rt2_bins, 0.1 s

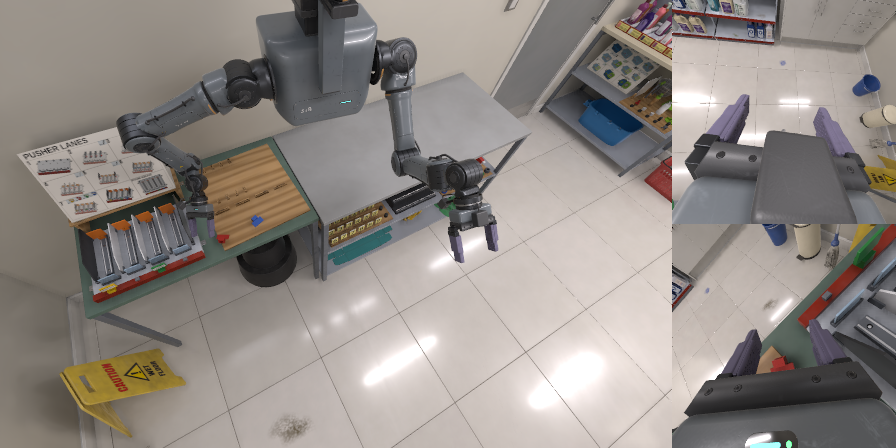R 142 -551 966, 71 -20 -67, -43 -88 -19, 68. L 674 220 1366, 78 0 -62, 0 -100 0, 94. Base. Camera 853 -270 2075, -46 20 -87, 33 94 4

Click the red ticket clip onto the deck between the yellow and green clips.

0 124 137 126 117 130 135 70 128 128 128 128 128 128 0 128 128 128
